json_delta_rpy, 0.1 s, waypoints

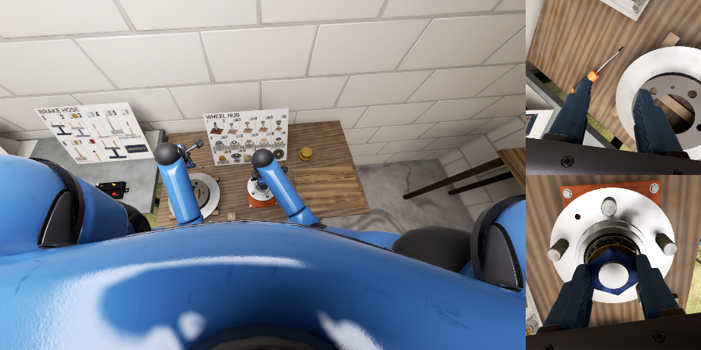R 385 29 151, -1 0 -100, -95 -30 1, 45. L 425 350 247, 39 16 -91, -77 -48 -41, 44. Base. Camera 89 4 917, 40 3 -92, 8 -100 0

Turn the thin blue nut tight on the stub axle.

{"right": {"position": {"x": 0.9, "y": 0.8, "z": 1.1}, "rotation": {"roll": 0.2, "pitch": -0.4, "yaw": -39.0}, "grip": 0.38}, "left": {"position": {"x": 0.0, "y": 0.0, "z": 0.1}}, "base": {"forward": 0.0, "left": 0.7, "turn_left": 0.0}}
